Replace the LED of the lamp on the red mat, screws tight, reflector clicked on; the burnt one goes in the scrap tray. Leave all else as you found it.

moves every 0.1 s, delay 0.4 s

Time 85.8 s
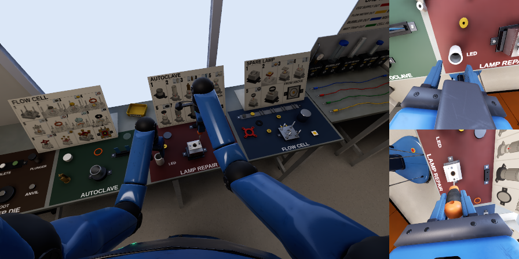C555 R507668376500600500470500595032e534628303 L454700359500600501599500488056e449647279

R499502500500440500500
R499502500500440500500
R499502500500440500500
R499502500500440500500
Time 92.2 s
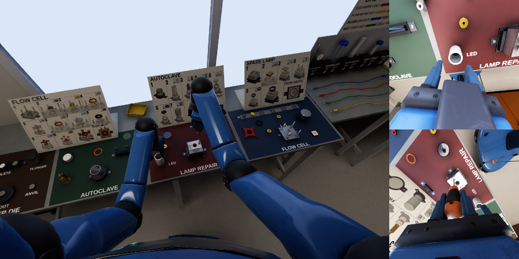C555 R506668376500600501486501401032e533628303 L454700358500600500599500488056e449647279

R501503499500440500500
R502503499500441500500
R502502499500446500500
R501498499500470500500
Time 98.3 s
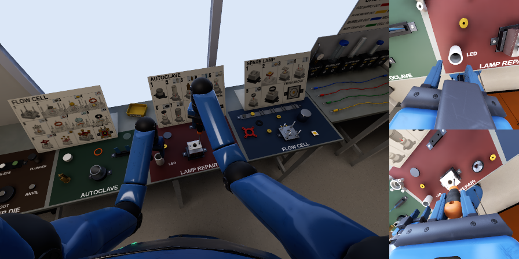C555 R506668375500600501599500485032e533629302 L454700358500600500599500488056e449647279

R499499500500553500500
R499499500500554500500
R499499500500554500500
R500499501500554500500
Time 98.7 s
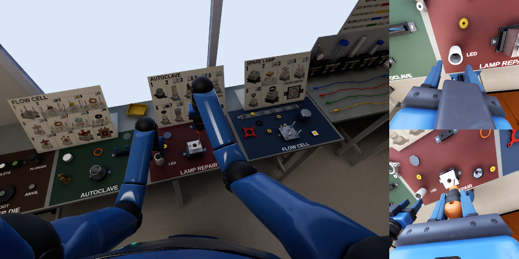C555 R506666375500600500600500492032e533628302 L454700358500600500599500488056e449647278

R500500501500554500500
R500500501500554500500
R500499501500554500500
R500499501500555500500
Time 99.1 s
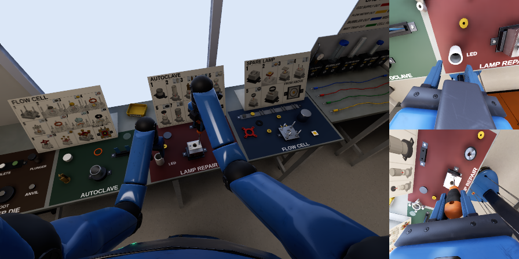C555 R506666375500600500563500422032e533628303 L454700358500600500599500488056e449647279

R501499501500555500500
R501499501500554500500
R501500500500554500500
R501500500500551500500
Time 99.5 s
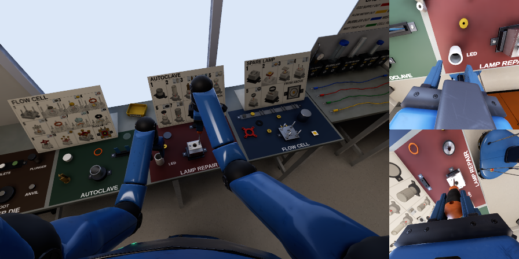C555 R506666376500600500485500401032e533628303 L454700358500600500599500488056e449647279

R501499500500531500500
R500499500500511500500
hold
hold
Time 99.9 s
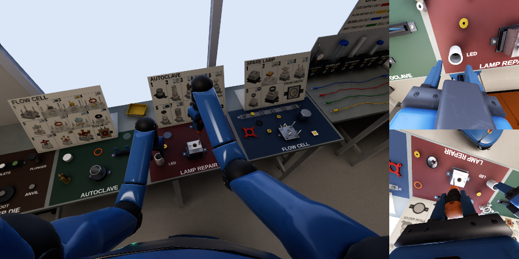C555 R506666376500600500417501445032e533627303 L454700358500600500599500488056e449647279

R501499499500520501500
R501500499500536501500
R501504499500526500500
R500508499500505500500
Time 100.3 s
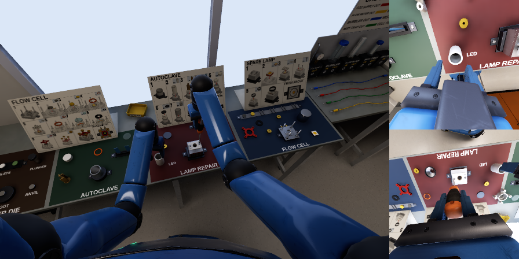C555 R507666376500600500404501471032e533627303 L454700358500600500599500488056e449647279

R499506500500476500500
R499503500500453500500
R499502500500443500500
R499503499500440500500
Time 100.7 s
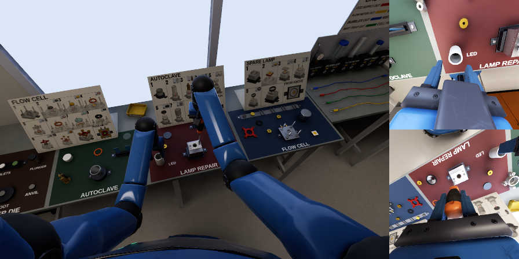C555 R507667376500600500400500505032e533628303 L454700358500600500599500488056e449647279

R499503499500440500500
R499503499500440500500
R500503499500440500500
R500503499500440500500
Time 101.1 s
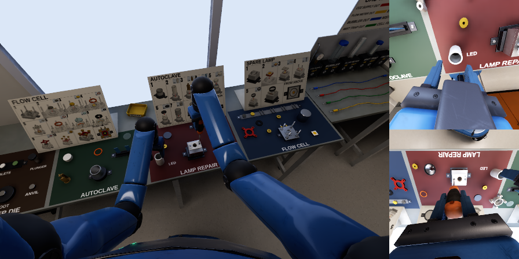C555 R507668377500600500414500450032e533628303 L454700359500600500599500488056e449647279

R500503499500440500500
R500503499500440500500
R501503499500441500500
R501503498500440500500
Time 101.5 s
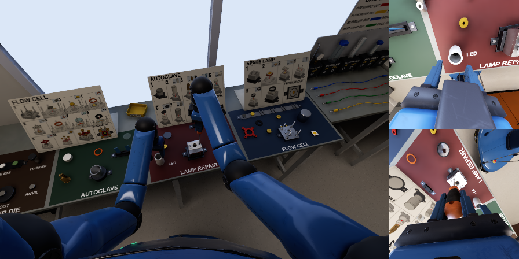C555 R506668376500600500486500401032e533628303 L454700359500600500599500488056e449647279

R501503499500440500500
R501503499500443500500
R501503499500453500500
R501503499500466500500
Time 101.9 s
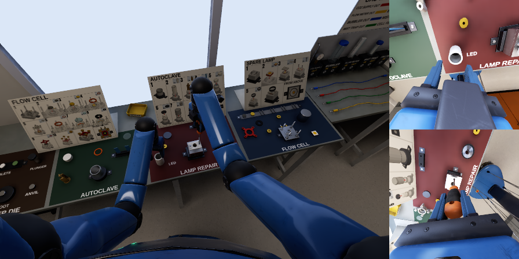C555 R506668376500600500568500427032e533628303 L454700358500600500599500488056e449647279

R501503500500481500500
hold
hold
R501495500 L506500502500504500500
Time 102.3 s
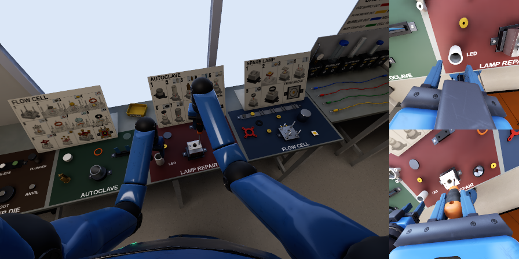C555 R506668375500600500600500500032e533628303 L454700359500600500599500488056e449647279

R504488502500500500500 L512499505500509500500
R517487511500503500500 L521498508500516500500
R531491519500507500500 L528498510500522500500
R540494524500509500500 L535498512500526500500
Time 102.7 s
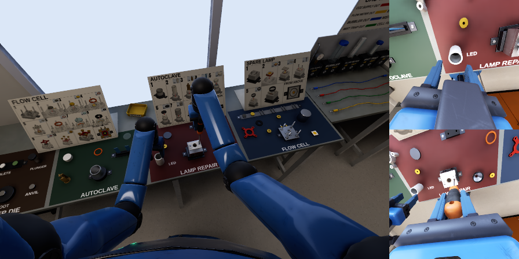C555 R507668376500600500599500516032e534628303 L454700359500600500599500488056e449647279

R544496525500509500500 L540497514500529500500
R545496524500510500500 L542497514500531500500
R546496519500510500500 L542497514500532500500
R547496514500510500500 L541497514500532500500
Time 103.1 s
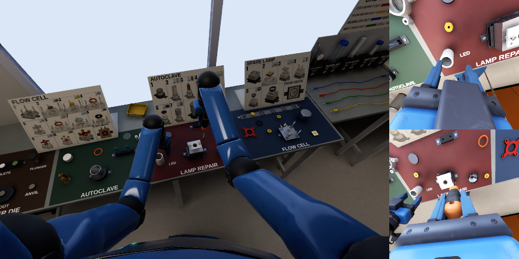C555 R514663380500600500599500511032e537626306 L463700361500600500594500466056e452646282

R549496509500510500500 L540497513500530500500
R550496503501510500500 L536497512500527500500
R550498498500510499500 L530498510500523500500
R547498495500509499500 L522498507500517499500
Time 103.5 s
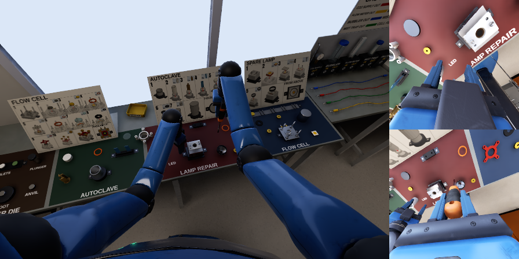C555 R534662389499600500600501496032e545621312 L481699368500600500568500427056e458642291

R542497495500508500500 L514498505500511499500
R531498496500507500500 L507499502
R520498498 L501499500501501500500
R510499499500502499500
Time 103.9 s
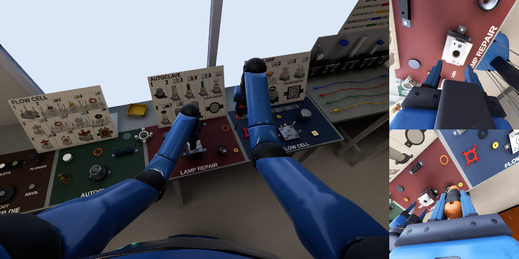C555 R556661392499600500598501481032e555621314 L497698373499600500533500405056e466636299

L499500500
hold
hold
L500505499
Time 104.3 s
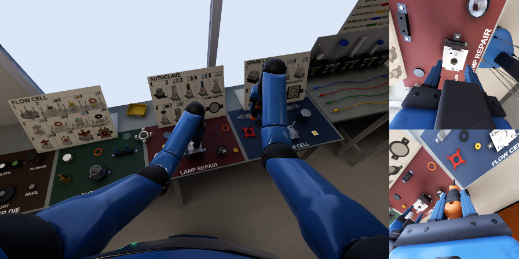C555 R570660390499600500596501471032e562621313 L501697374499600500523500403056e468634301

L500511499
L500515499500500499500
L500516499
L500515499
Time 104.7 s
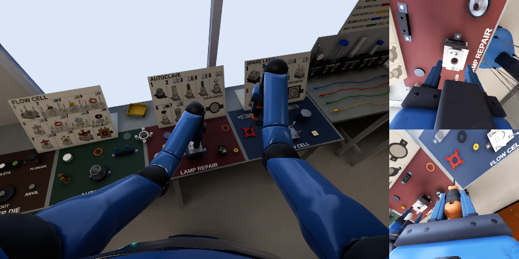C555 R571660390500600500595500470032e562621313 L501697375499600500523500403056e469634301

L500511500
R500499499 L500506500
hold
hold
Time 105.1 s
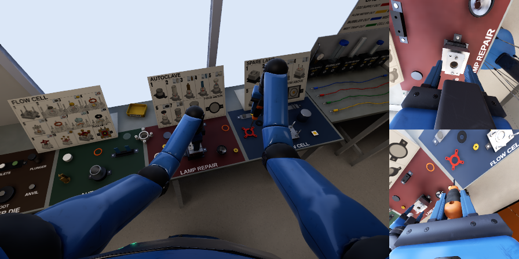C555 R571660390500600500595500470032e562621313 L501704374500600500523500403056e469634302

L500499499500500500496
hold
hold
L500499500500500500496
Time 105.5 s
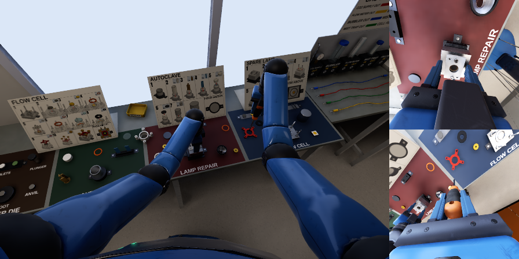C555 R571660390500600500596500470032e562621313 L501707374500600500523500403056e469633302

hold
L500500500500500500496
hold
L500499500500500500496
